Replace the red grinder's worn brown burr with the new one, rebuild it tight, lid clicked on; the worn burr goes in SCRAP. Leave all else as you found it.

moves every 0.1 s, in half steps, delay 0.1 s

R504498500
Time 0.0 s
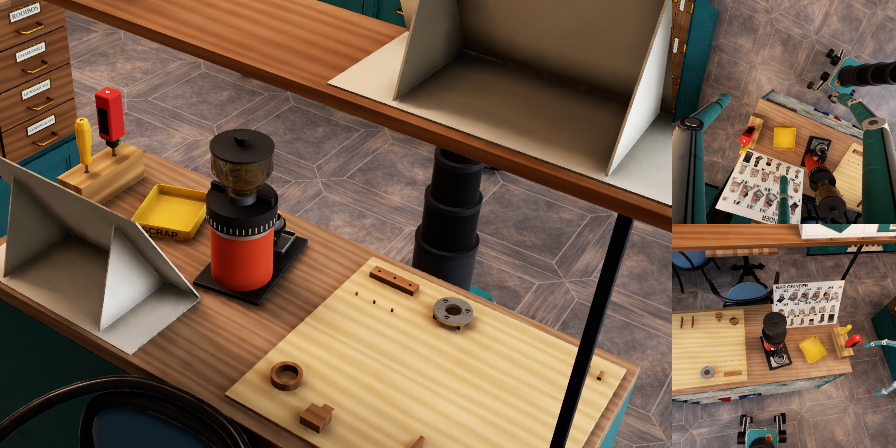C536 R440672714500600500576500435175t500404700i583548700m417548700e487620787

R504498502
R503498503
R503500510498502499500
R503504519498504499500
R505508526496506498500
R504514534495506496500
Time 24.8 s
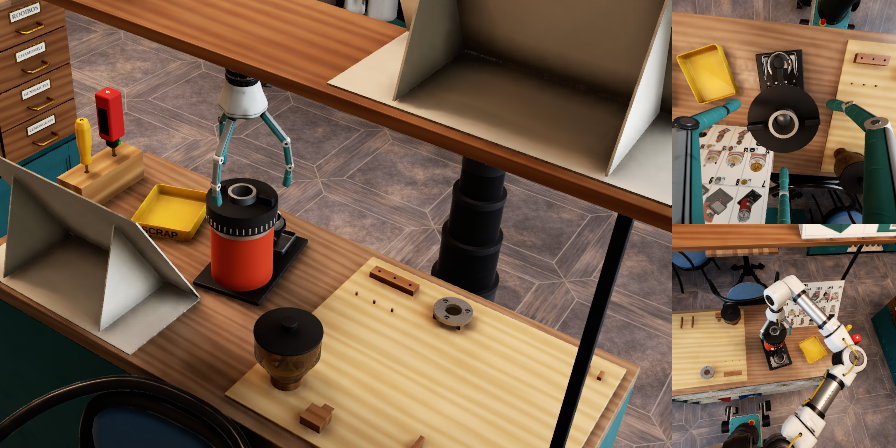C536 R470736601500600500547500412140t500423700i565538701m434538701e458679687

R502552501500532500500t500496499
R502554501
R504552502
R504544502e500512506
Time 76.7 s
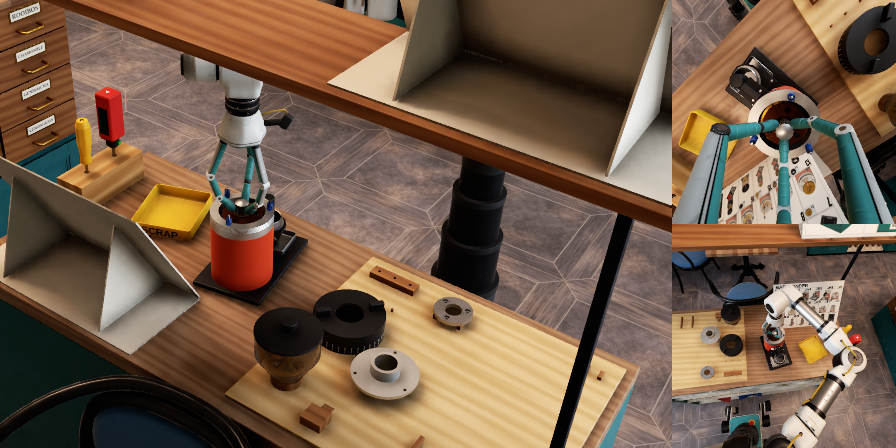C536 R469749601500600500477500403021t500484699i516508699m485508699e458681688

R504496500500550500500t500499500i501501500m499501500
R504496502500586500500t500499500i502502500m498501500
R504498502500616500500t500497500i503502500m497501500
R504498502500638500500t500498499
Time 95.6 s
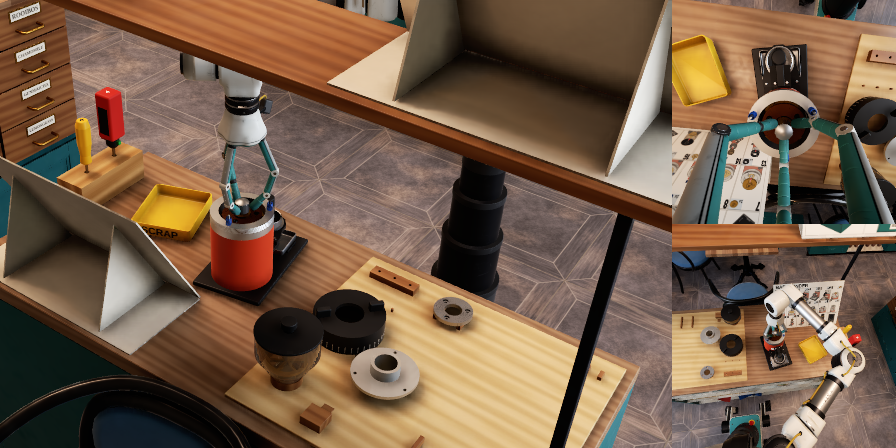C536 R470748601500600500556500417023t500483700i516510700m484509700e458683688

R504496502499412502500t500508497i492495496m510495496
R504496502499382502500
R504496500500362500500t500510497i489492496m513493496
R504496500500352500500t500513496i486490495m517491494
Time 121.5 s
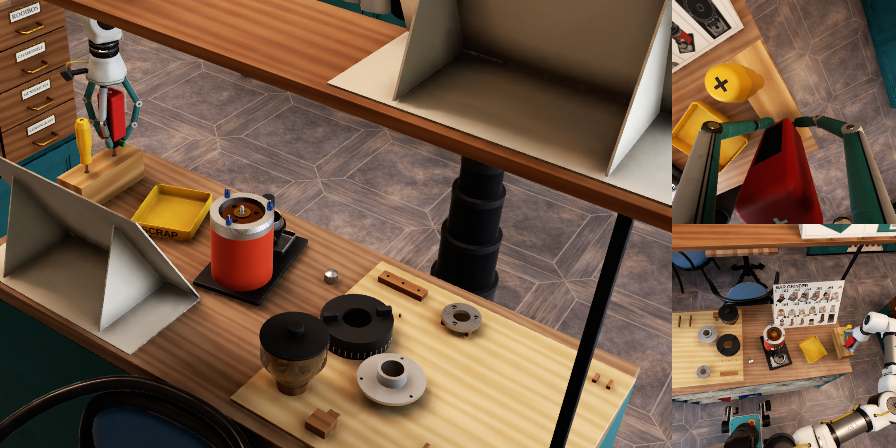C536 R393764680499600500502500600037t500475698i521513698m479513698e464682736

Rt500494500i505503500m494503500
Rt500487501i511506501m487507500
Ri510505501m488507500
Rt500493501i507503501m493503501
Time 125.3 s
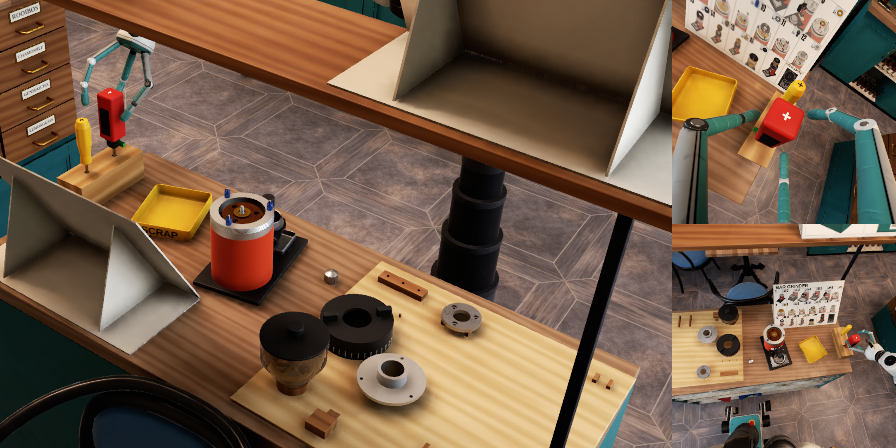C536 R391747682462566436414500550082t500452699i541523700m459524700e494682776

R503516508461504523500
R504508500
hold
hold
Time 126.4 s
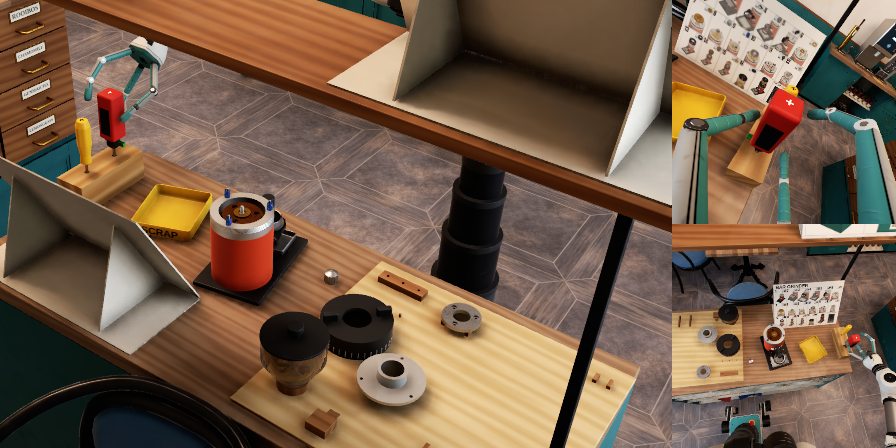C536 R391749683455550426415500552082t500452699i541523700m459524700e501695780

hold
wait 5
R507498499t500506500i495497500m505497500
R512498498t500511500i490495500m510494500
Rt500512500i489494500m510494500
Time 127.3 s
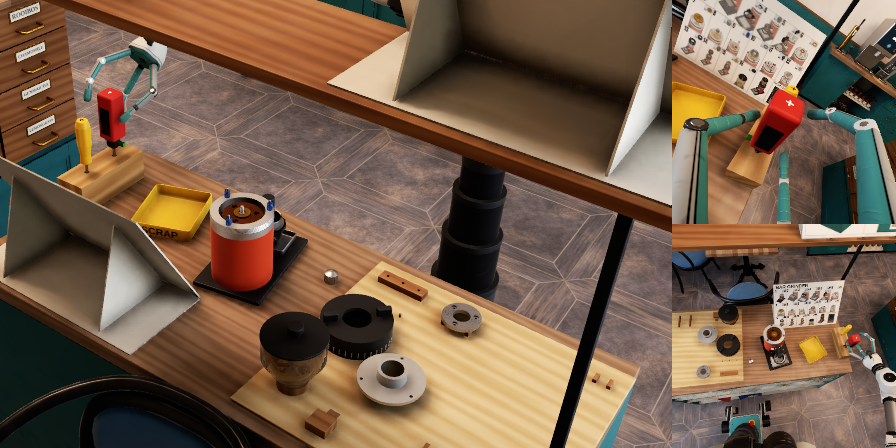C536 R391749682455550426415500552075t500456699i538522700m461522700e501695780

R509498499t500512500i489494500m511494500
R504498500t500511500i490494500m511494500
Rt500499500i500499500m511493500
Rt500516496i481488494m518488494
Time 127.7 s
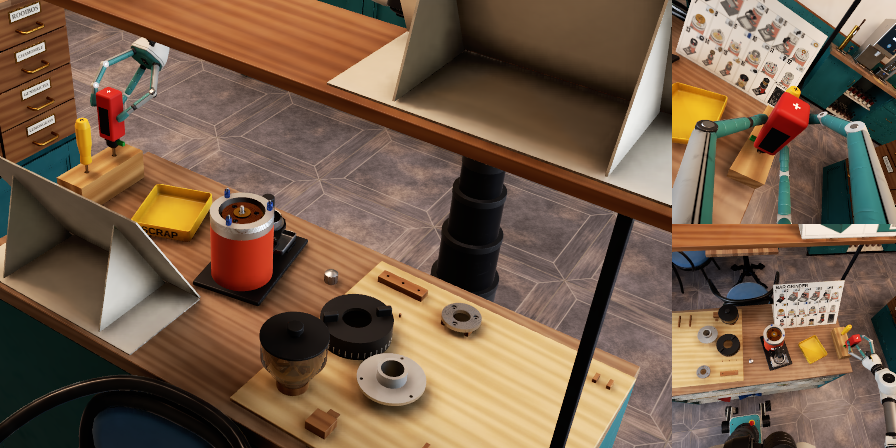C536 R392749682455550426415500552053t500466700i528517700m473517701e502695780

Rt500534489i461476483m536477484
Rt500548481i449469472m550469471
Ri459469476m542469475
Rt500547481i472467482m531468480
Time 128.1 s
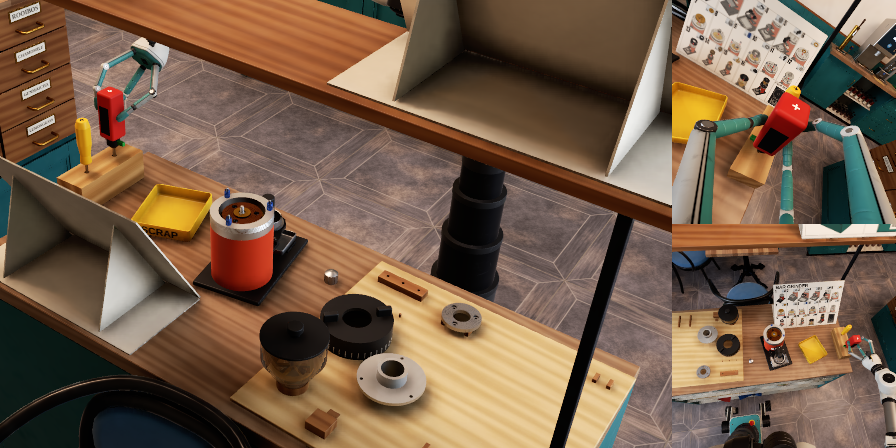C536 R392749682455550426415500552034t500467698i510516695m489515696e502695780

Rt500544483i479466484m525467482
R504492502t500545483i479465484m524466483
R504472500
R504446500i481465485m522466484
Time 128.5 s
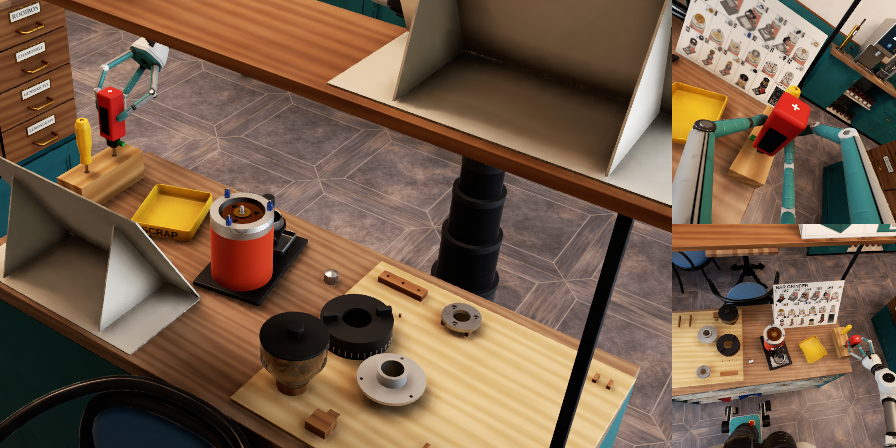C536 R392749682455550426415500552031t500467698i507515694m492514695e502695780

R504410500499500502500
R507390499i484465485m521466484
R516388487500496500500t500547482i485464486m519466485
R528398473500492500500
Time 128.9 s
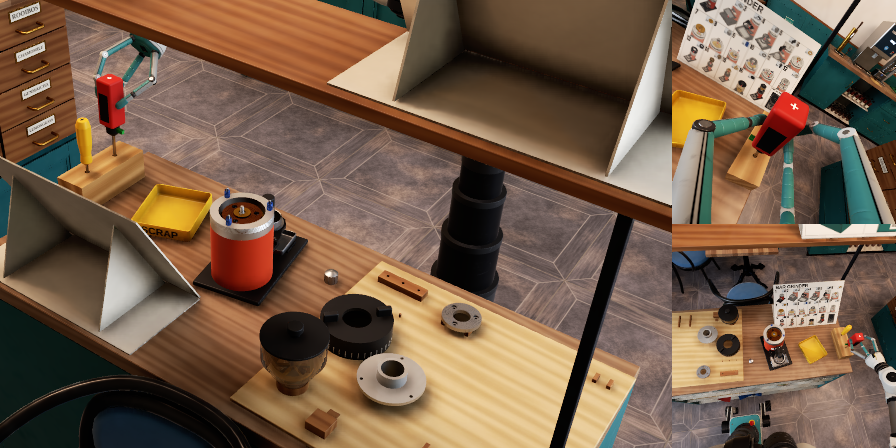C536 R392737682455550426415500552031t500465698i507513694m492513695e502688781

R550414447498484499500t500548482i487464487m517466486
R569428425498478499500i488464487m515466486
R582436408498474499500i489464488m514466487
R589440402499472497500
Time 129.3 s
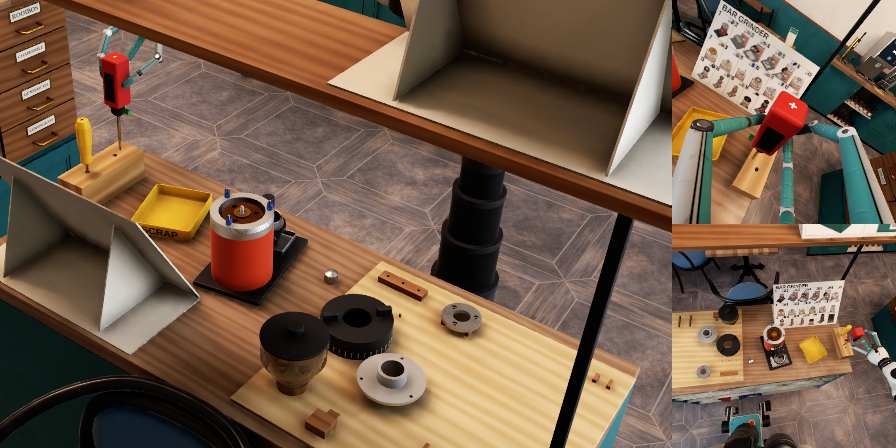C536 R398725676460550423412500547030t500464698i508512694m492512695e502684782

R592440401499470497500
R593440399499470497500
R593440399500468500500i491465488m515466486
R593440397500468500500
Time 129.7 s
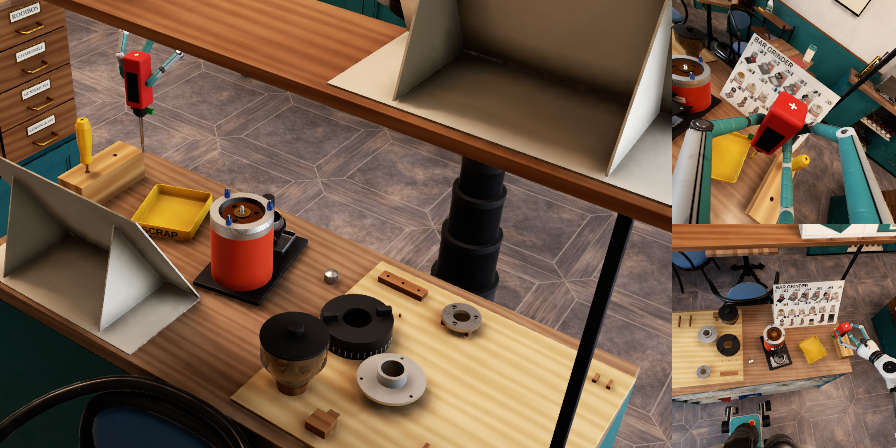C536 R414716658474550418405501531030t500463698i507512695m491511695e498680779

R593440397501468498500
R593440397499470497500
R593442397499470497500
R593446399501470498500e446500452
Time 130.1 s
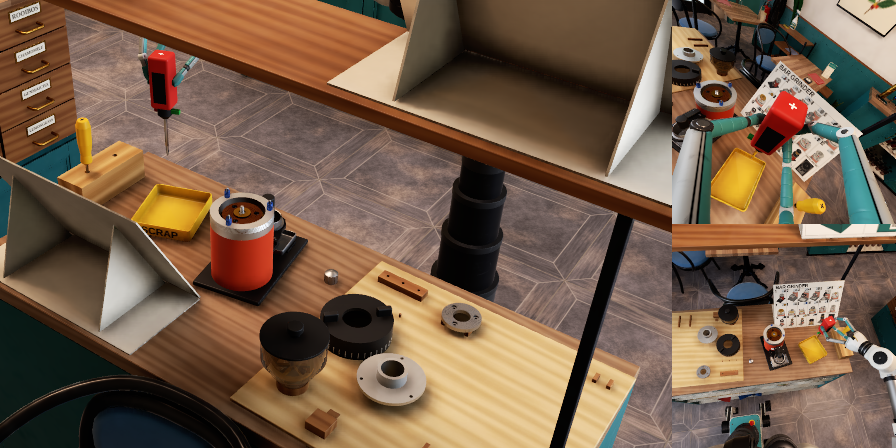C536 R429707642488551415401502515030t500463698i507511695m491511695e491678774

R593454399501470498500t500551481i492465489e444504447
R592466401501472498500
R588482404498476499500
R589494409498476499500
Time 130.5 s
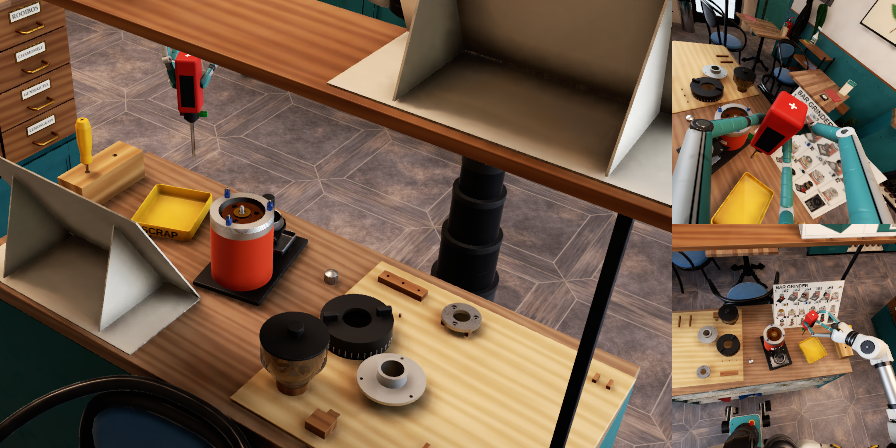C536 R443701626502551414400502499030t500463698i507512695m491511695e482678765

R588502410498478499500
R585504413500480500500
R573506426500482500500
R558504442500486500500
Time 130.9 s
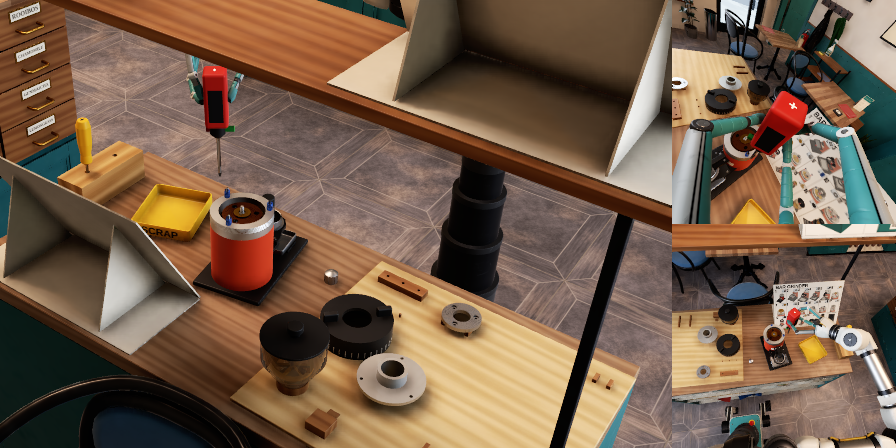C536 R456702612512551415401503488030t500463698i507511695m491511695e475678756

R538500464
hold
hold
hold
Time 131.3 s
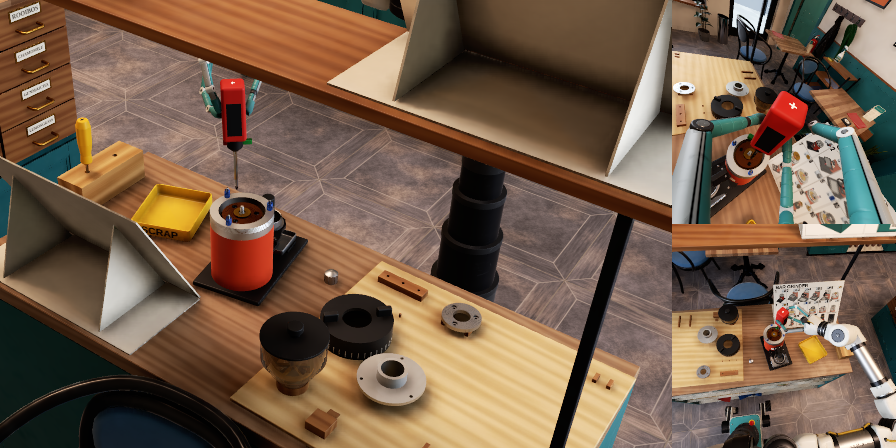C536 R462702606516551415402503483030t500463698i507511695m491511695e473678753

hold
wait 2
Rt499551480i493466489m516466486
R506496502
hold
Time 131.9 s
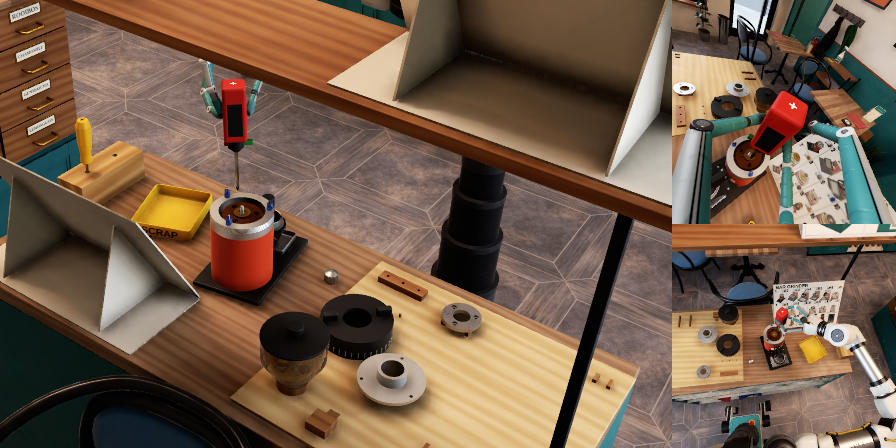C536 R462702606516550415402503483030t500463698i507511695m492511695e473678753

hold
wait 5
R502496501
R498496504
R494498504
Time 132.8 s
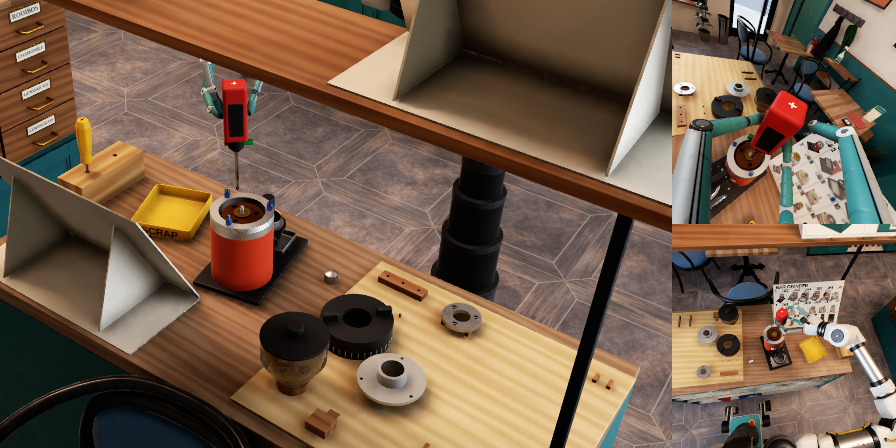C536 R462703606516550415402503483030t500463698i508511695m492511695e473678753

R497500503
R499504502
R502508501
R504510502
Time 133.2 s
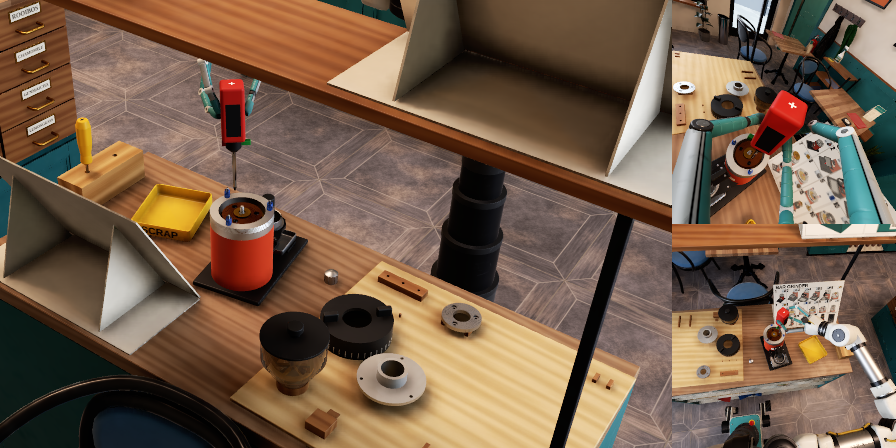C536 R461703606516550415402503483030t500463698i508511695m492511695e473678753

R504510502
R504510502
R504510502
R504510500
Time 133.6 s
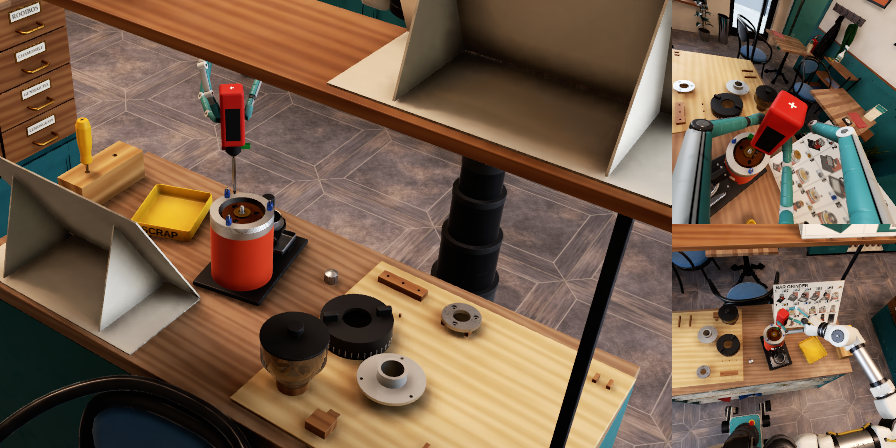C536 R461706606516550415402503483030t500463698i508511695m492511695e473678753

R504510500
R504510500
R506510502
R506510502
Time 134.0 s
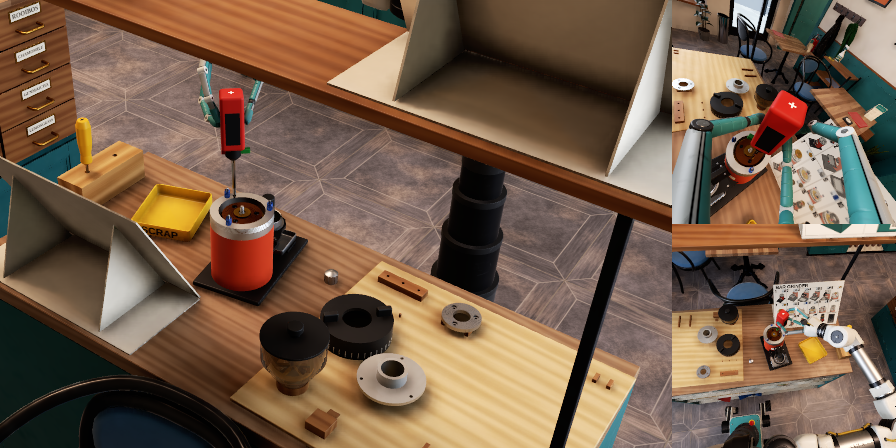C536 R461708606516550415402503483030t500463698i508511695m492511695e473678753

R504510502
R504510502
R504510500
R504510500
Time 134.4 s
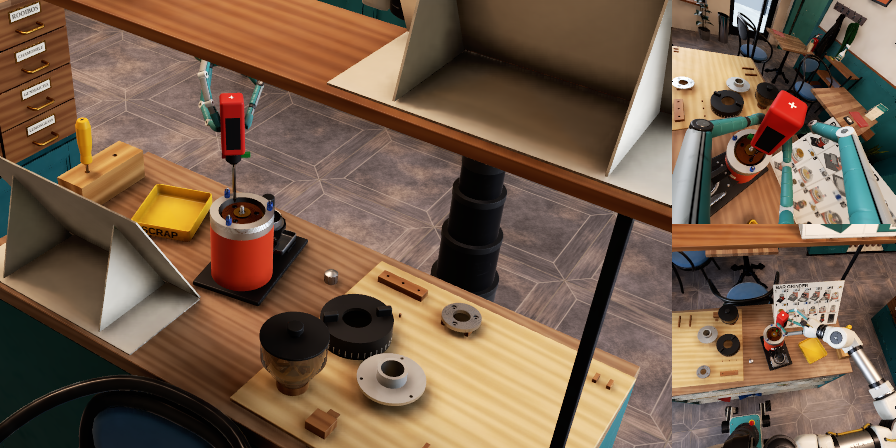C536 R461710606516550415402503483030t500463698i508511695m492511695e473678754

R504510500
R504510502
R504510502
R504508502
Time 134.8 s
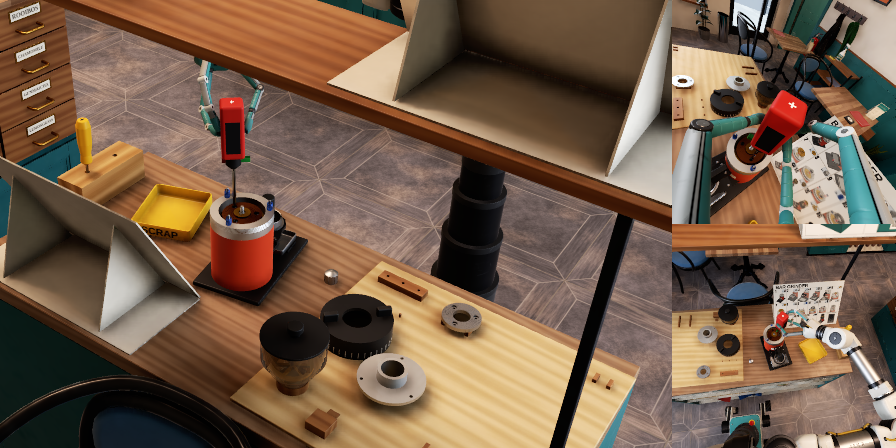C536 R461712606516550415402503483030t500463698i508511695m492511695e473679754

hold
R504494500m513467487
hold
hold
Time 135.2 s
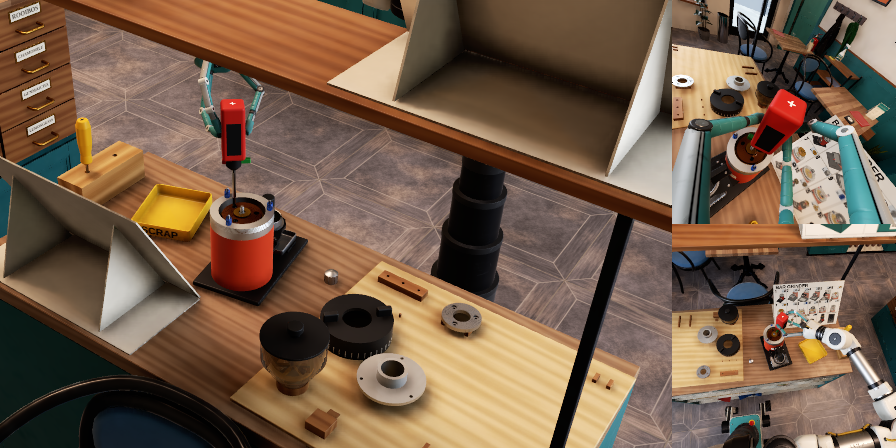C536 R461713606516550415402503483030t500461698i509510695m493510695e473679754

hold
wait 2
R504498502
R504502502
R504508502
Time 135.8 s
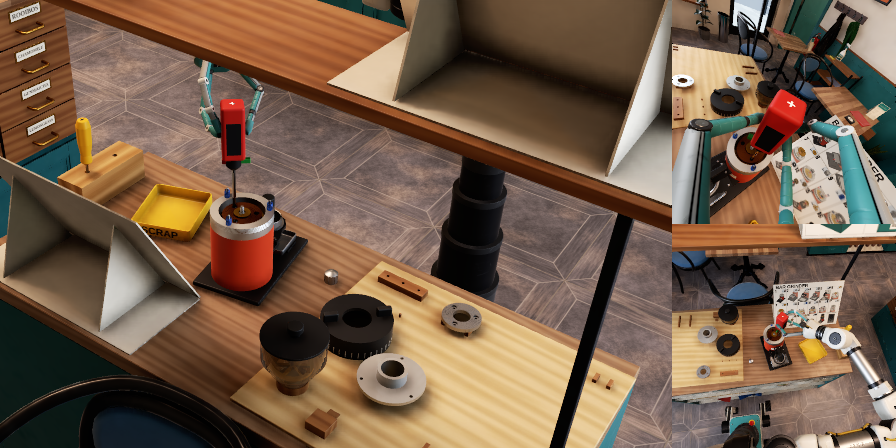C536 R461713606516550415402503483030t500461698i509510695m493510695e473679754

R504512502
hold
R504510500
Ri489469489m511468488
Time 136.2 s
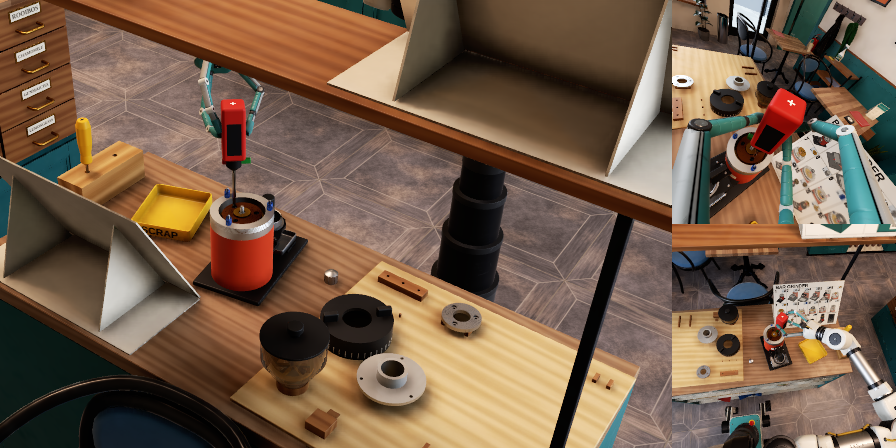C536 R461713606516550415402503483030t500461698i510509695m494509695e473679754

hold
hold
R504508502
hold
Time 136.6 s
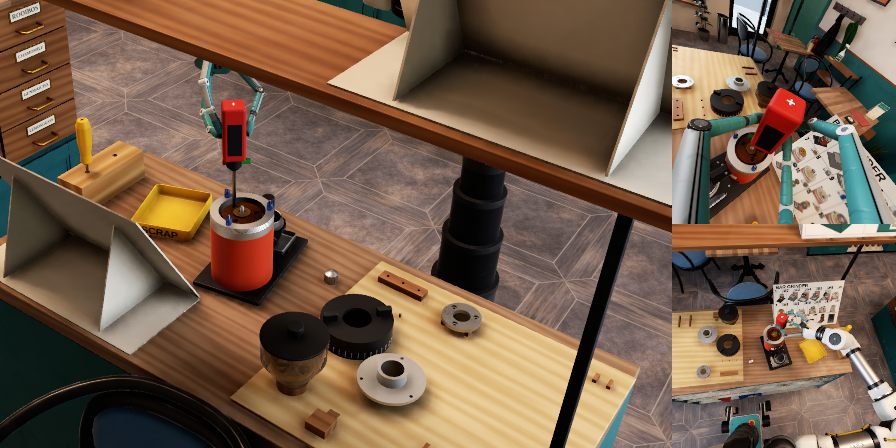C536 R461713606516550415402503483030t500461698i511509695m494509695e473679754

R503510499
R503510499
Rm509469488
hold
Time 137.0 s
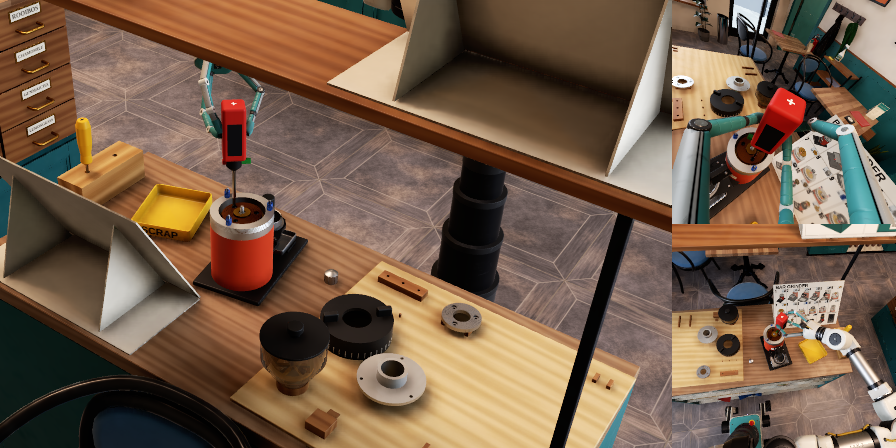C536 R461713606516550415402503483030t500461698i511509695m494509695e473679754

hold
hold
hold
Ri487469488
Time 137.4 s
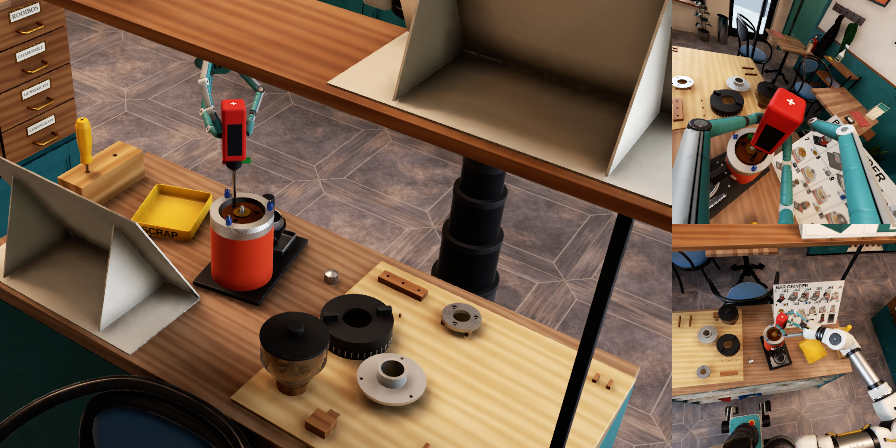C536 R461713606516549415402503483030t500461698i511509695m494509695e473679754

R504510500
hold
hold
R503510499
